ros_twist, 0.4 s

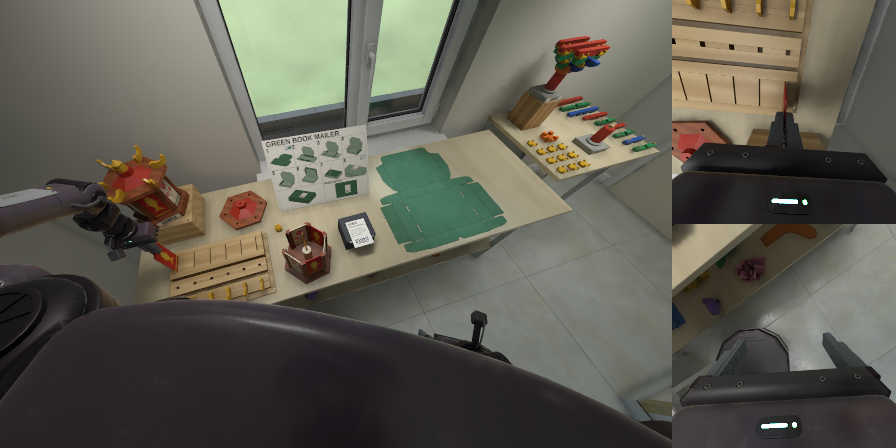R 229 -259 140, 34 0 -94, 0 -100 0, 110. L 290 661 150, 0 0 -100, -50 86 0, 2. Base. Camera 118 18 822, 51 11 -85, 22 -98 0

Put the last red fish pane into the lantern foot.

right_twist: {linear: {x: 0.000, y: 0.000, z: 0.000}, angular: {x: 0.00, y: 0.00, z: 0.00}}
right_gripper: {position: 0.110}
left_twist: {linear: {x: 0.045, y: -0.138, z: 0.078}, angular: {x: 0.00, y: 0.00, z: -0.12}}
left_gripper: {position: 0.000}
cmd_vel: {linear: {x: 0.000, y: 0.000}, angular: {z: 0.000}}
